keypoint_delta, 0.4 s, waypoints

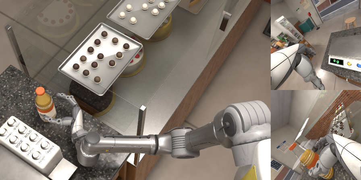R -257 1305 682, -91 7 41, 41 0 91, 82, tips 11 2 134, 25 100 136, 6 101 135, -11 101 131. L -180 1027 152, 0 100 0, 98 0 20, 104, tips 9 10 133, 25 -112 135, 6 -113 135, -11 -113 131. Camera 1422, 3 86 50, 100 -4 0

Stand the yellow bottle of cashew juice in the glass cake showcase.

R464503518503501503496501492t501504500i500496500m500495500r500495500 L500500500500500500500500500
